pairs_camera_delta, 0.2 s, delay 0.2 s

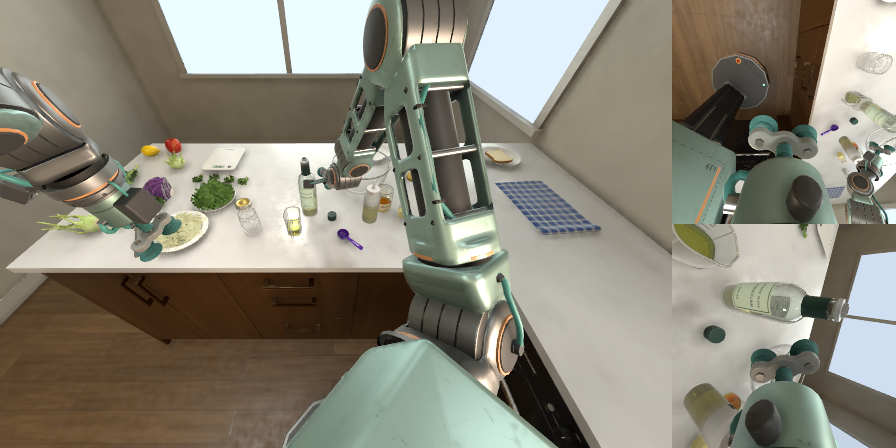R -36 -153 763, -31 -14 94, -46 -84 -28, 40. L -273 24 356, 13 62 77, 20 -78 60, 40. Camera 1563, 0 -69 -72

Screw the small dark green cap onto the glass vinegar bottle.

R: position x=+18 y=-16 z=+63 rotation rx=-2.2 ry=+6.6 rz=-22.1 | L: position x=+0 y=+0 z=+0
